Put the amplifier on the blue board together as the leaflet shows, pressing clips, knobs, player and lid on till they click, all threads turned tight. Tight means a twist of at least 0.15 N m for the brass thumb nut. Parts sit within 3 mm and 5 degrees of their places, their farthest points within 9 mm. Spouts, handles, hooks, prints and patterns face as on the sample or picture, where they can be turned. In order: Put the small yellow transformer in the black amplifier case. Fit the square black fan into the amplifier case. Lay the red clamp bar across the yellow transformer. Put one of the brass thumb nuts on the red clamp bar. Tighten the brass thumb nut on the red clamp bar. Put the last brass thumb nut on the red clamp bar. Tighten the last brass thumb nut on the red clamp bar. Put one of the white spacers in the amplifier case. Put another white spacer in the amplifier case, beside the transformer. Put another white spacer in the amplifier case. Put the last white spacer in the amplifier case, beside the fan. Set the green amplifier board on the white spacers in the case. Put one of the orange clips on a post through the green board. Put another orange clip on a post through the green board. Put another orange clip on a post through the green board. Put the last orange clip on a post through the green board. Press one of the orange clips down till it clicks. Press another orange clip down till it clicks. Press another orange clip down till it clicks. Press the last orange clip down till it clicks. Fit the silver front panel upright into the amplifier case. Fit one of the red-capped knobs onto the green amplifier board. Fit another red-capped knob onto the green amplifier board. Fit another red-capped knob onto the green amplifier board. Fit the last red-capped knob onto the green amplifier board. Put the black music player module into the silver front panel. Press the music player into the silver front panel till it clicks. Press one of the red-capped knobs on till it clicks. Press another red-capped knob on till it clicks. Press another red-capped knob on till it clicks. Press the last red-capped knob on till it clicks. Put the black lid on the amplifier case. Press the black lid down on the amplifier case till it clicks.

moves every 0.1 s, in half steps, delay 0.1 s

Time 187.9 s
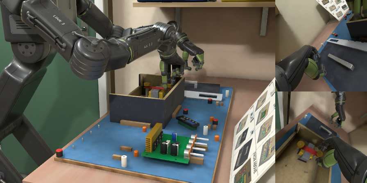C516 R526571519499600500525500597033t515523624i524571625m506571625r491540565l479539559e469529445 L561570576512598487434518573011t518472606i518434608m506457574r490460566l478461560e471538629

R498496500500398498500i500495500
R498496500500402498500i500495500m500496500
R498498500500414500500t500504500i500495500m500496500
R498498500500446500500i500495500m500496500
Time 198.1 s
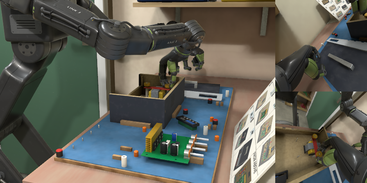C516 R526571520499600500454499589019t516528625i524561626m506562626r490541566l479539560e479523457 L561570577512598487434518573011t518472606i518434608m506457574r490460566l478461560e471538629

R497498493498594500500t500513497i499492498m500496498r500500498l500500499
R497498493500600500500t502521494i498488497m499492496r500500497l500500497
R499498496500600498500t503522492i498486495m499488494r500500497
R498498498500598498500t504521493m499487494r500500497l501500497e455540475
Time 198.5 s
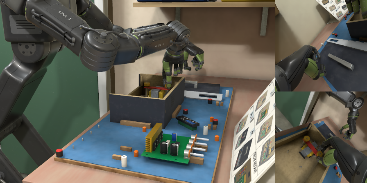C516 R526571520499600500519501598015t514531624i524560626m506563626r490540564l479539558e469528444 L561570577512598487434518573011t518472606i518434608m506457574r490460566l478461560e471538629

R498498498500600500500t503518494i497488496m500489495
R498496498502594500500t502508498i498495499m500496499r500500499l501500500e470544512
R498496498500580498500t500499500i499501500m500501500r500500502l500500501
R496496497500532498500t500498500i500503500m500503500
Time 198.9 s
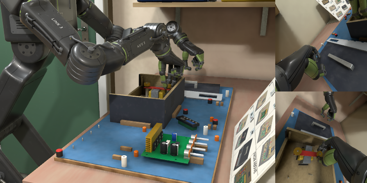C516 R526571520499600500578501563016t515531624i525561626m506563626r490540562l479539556e463538446 L561570577512598487434518573011t518472606i518434608m506457574r490460566l478461560e471538629

R498498498500472498500t500496500i500504500m500505500
R498498498498430500500t500491500i500511499m500508500r500500501l500500501
R498498498498410500500t500494500i499509499m500506500r500500502l500500502
R500498498500400500500i499505499m500503500
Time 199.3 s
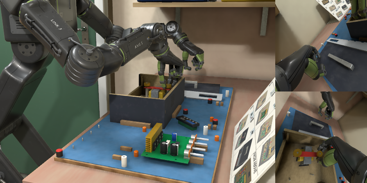C516 R526571519499600499560501580031t514524624i525569626m506570626r490540564l479539557e466532443 L561570576512598487434518573011t518472606i518434608m506457574r490460566l478461560e471538629

R500496500502398500500t501504500i499496500m500497500r500500502l500500502
R498496502502398500500t501506500m500494500
R498496502502398500500i500495500m500494500
R498496500502408498500t500505500i500494500m500494500
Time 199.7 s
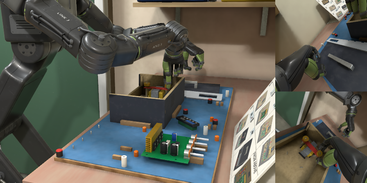C516 R526571519499600499489500599025t515527624i524567626m506567626r490540566l478539560e476525453 L561570576512598487434518573011t518472606i518434608m506457574r490460566l478461560e471538629

R498496500502420498500t500504500i500495500m500494500
R498498500500468500500t500504500i500494500m500494500
R496498497498528500500t500504499i499497499m500498499
R497500495498572500500t501513496i499494498m500496497r500500497l501500498
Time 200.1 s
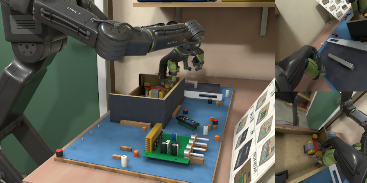C516 R527571520499600500453499588018t515529625i524563626m506561626r490540566l478539560e479523458 L561570577512598487434518573011t518472606i518434608m506457574r490460566l478461560e471538629

R497500495500592500500t502521492i498491496m500492495
R496498497502598498500t503520493i498490497m500491496r500500497l501501497
R496498499502598498500r500500497
R496496499500598500500t503518494i498489496m499490496r500500497l501500498
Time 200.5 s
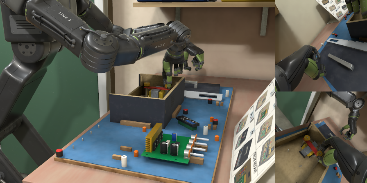C516 R526571519499600500517501598015t514532624i524563626m506562625r490540563l479540557e469530445 L561570576512598487434518573011t518472606i518434608m506457574r490460566l478461560e471538629

R496496499500598500500r500500497l500500498
R498496502502592498500t501509497i499494498m500495498r500500499l500500499
R498496500502584498500t499500500i500500501m501500500r500500502l500500501
R498496500500544498500t500498500i500503500m501503500r500500502
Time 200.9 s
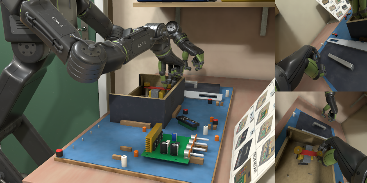C516 R526571519499600500576501565016t515531624i524563625m506562625r490540560l479540555e464536444 L561570577512598487434518573011t518472606i518434608m506457574r490460566l478461560e471538629

R498496500500484498500t500496500i500504500m500504500
R498498500498438500500t501493500i500507500m500508500r500500501l500500501
R500498498500414500500t501493500i500505500m500507500r500500502l500500502
R500498498500406500500t501496500m500504500
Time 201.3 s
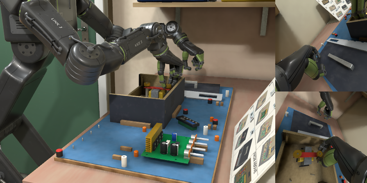C516 R526571520499600499563501577029t515525624i524570626m506569625r490540563l479540557e466531442 L561570576512598487434518573011t518472606i518434608m506457574r490460566l478461560e471538629

R500496498500404498500r500500502l500500502
R498496500500402500500t500505501i500494500m500495500r500500502l500500502
R498498500502400500500
R498498502502404500500t500505500i500494500m500495500
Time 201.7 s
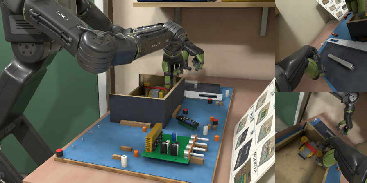C516 R527571519499600499497501600028t515525625i524568626m506568625r490540565l479539559e475525450 L561570576512598487434518573011t518472606i518434608m506457574r490460566l478461560e471538629

R498496502502414498500t500506500i500494500m500495500
R498496500500446498500t500505500i500494500m500495500
R496498497500504500500t500500499i500499500m500495500
R497498495500556500500t500499499m500495500
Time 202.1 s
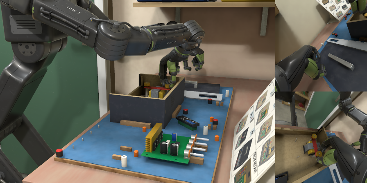C516 R527571520499600500450499587018t515529625i524562626m506562625r490540566l478540560e480522459 L561570577512598487434518573011t518472606i518434608m506457574r490460566l478461560e471538629

R497498495500586500500m500497500
R497498495500598500500t501510498i499493498m500497498l500500499
R496500497500600500500t502518496i499489497m500493496r500500497l500500498
R496498499500598500500t502524493i498487496m499489494l501500497
